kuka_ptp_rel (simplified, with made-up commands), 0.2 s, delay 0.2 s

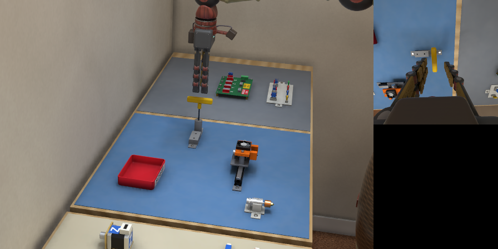R joints -7 12 56 35 0 76 -7, 712 85 168, 0 -1 -100, 24 -97 1, 44. Torso joints 137. Camera 54 1682 844, 36 -83 -43, -91 -42 4

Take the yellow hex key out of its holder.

PTP_REL {A1 -0.13, A2 0.51, A3 1.01, A4 0.52, A5 0.20, A6 -2.15, A7 0.07}
